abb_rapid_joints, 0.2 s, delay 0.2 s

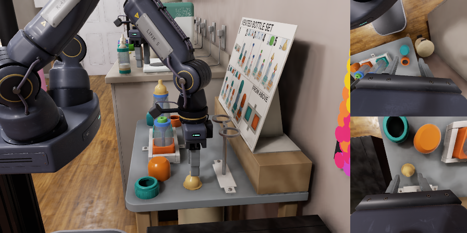R joints -31 56 -52 100 32 41 -33, 478 -236 57, 0 0 -100, -6 100 0, 49. L joints 28 2 37 123 -24 62 2, 325 219 232, 0 0 -100, 34 94 -1, 55. Torso joints 537. Base. Camera 440 -873 432, 0 93 -36, 100 -1 -3
T_ROB_R: MoveAbsJ [-30.6,55.5,-52.1,99.9,32.4,41.1,-33.4], vmax, fine, tool0;
T_ROB_R: g_MoveTo 48.9;
T_ROB_L: MoveAbsJ [28.0,1.8,37.4,122.5,-23.6,61.6,1.8], vmax, fine, tool0;
T_ROB_L: g_MoveTo 54.5;
Set_torso [537.4];
Set_base [0.0,0.0,0.0];

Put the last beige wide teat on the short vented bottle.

T_ROB_R: MoveAbsJ [-26.9,59.3,-48.9,100.0,35.9,36.5,-36.3], vmax, fine, tool0;
T_ROB_R: g_MoveTo 44.9;
T_ROB_L: MoveAbsJ [28.0,1.9,37.4,122.7,-23.7,61.5,1.9], vmax, fine, tool0;
Set_torso [538.3];
